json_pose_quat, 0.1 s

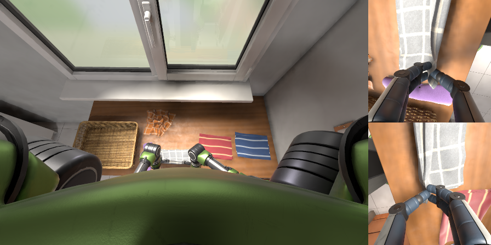R 175 -71 54, 15 -1 -99, 99 -1 15, 0, tips 0 -8 145, 12 3 146, -12 3 147. L 183 175 52, 15 0 -99, -99 -1 -15, 0, tips 0 7 145, 12 -4 147, -12 -5 146. Base. Head 0 69. Camera 86 0 1054, 36 0 -93, 0 -100 0
{"right": {"position": [0.175, -0.071, 0.054], "rotation": [0.057, 0.707, 0.703, 0.052], "gripper": 0.000, "thumb": [0.000, -0.008, 0.145], "index": [0.012, 0.003, 0.146], "middle": [-0.012, 0.003, 0.147]}, "left": {"position": [0.183, 0.175, 0.052], "rotation": [0.051, -0.707, 0.703, -0.052], "gripper": 0.000, "thumb": [0.000, 0.007, 0.145], "index": [0.012, -0.004, 0.147], "middle": [-0.012, -0.005, 0.146]}, "base": [0.000, 0.000, 0.000], "head": [-0.001, 1.200]}

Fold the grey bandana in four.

{"right": {"position": [0.159, -0.072, 0.038], "rotation": [0.049, 0.708, 0.703, 0.044], "thumb": [0.000, 0.012, 0.134], "index": [0.012, -0.013, 0.138], "middle": [-0.012, -0.014, 0.138]}, "left": {"position": [0.169, 0.175, 0.038], "rotation": [0.045, -0.706, 0.705, -0.047], "thumb": [0.000, -0.015, 0.133], "index": [0.012, 0.015, 0.138], "middle": [-0.012, 0.011, 0.138]}}
